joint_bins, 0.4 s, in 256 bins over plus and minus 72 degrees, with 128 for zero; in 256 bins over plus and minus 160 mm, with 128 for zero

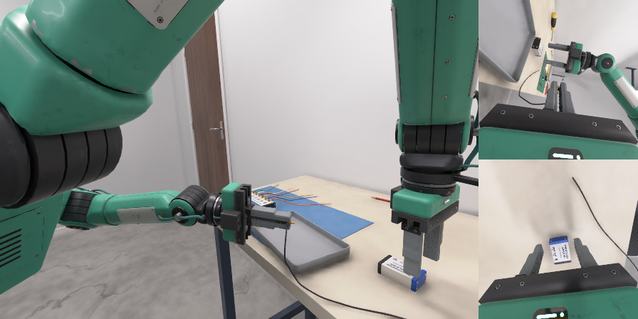R joints 1 130 -54 107 133 -40 108, 294 -692 50, 0 0 -100, -72 70 0, 58. L joints 54 -19 -88 84 -136 13 100, 302 -473 103, -13 -99 -7, -1 -7 100, 5. Torso joints 533. Camera -103 -509 300, 95 27 -18, 26 -96 -8

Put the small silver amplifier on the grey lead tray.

127 126 128 127 127 130 129 134 128 128 128 128 128 128 128 0 128
